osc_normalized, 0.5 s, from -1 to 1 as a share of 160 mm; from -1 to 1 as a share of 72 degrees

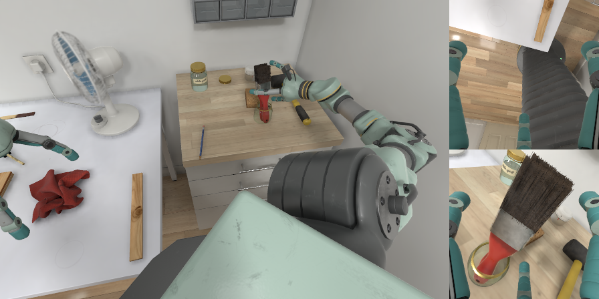R 355 -763 144, 93 -17 -32, -21 -97 -9, 142, tips 0 -79 147, 69 40 147, -69 40 147. L 451 -41 306, 0 0 -100, 0 -100 0, 142, tips 0 82 147, 71 -41 147, -71 -41 147. Camera 69 -68 629, 37 -54 -76, -82 -57 0

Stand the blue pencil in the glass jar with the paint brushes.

[-0.250, 0.515, 0.207, 0.008, 0.175, 0.178, -0.44, 0.000, 0.052, 0.001, -0.096, -0.048, 0.003, 0.090, -0.054, 0.003, -0.006, 0.002, 0.002, 0.000, 0.000, 0.000, -1.00, 0.000, 0.000, 0.000, 0.000, 0.000, 0.000, 0.000, 0.000, 0.000]
